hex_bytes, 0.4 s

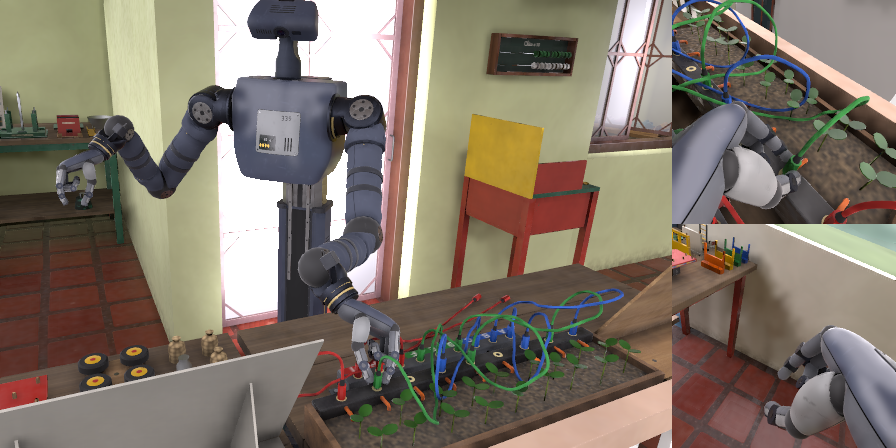R -629 396 1270, 5 92 -39, -84 -17 -52, 15, tips 15 25 124, 15 68 126, 6 43 74, -10 40 66, -21 39 59. L 93 517 756, 2 71 -71, -100 0 -2, 3, tips 15 -33 124, 16 -58 126, 7 -44 68, -10 -41 61, -22 -41 55. Base. Camera 611, 1 32 95, 100 -4 0

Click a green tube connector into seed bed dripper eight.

800800800800800800D828008008008008008008008008008008008008008008007F37FE7B3800800800FFF8117867DF8118727D78018027E08017FF7E37F37F57E6800800800
